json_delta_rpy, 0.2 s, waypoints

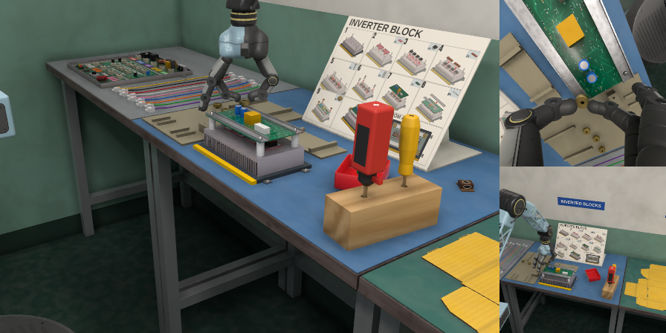R 683 -170 97, 0 0 -100, -76 65 0, 15, tips 0 -21 158, 30 95 176, 0 18 160, -30 95 176. Base. Camera -87 -1140 457, 58 71 -40, 78 -63 0

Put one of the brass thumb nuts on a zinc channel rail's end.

{"arm": {"position": {"x": 0.8, "y": 0.7, "z": -4.7}, "rotation": {"roll": -0.1, "pitch": -0.1, "yaw": -25.6}, "grip": 0.01, "thumb": {"thumb_x": 0.0, "thumb_y": 5.2, "thumb_z": -2.5}, "index": {"index_x": 0.0, "index_y": 0.9, "index_z": -0.2}, "middle": {"middle_x": 0.0, "middle_y": -8.1, "middle_z": -3.8}, "ring": {"ring_x": 0.0, "ring_y": 0.6, "ring_z": -0.4}}, "base": {"forward": 0.1, "left": 0.0, "turn_left": 0.0}}
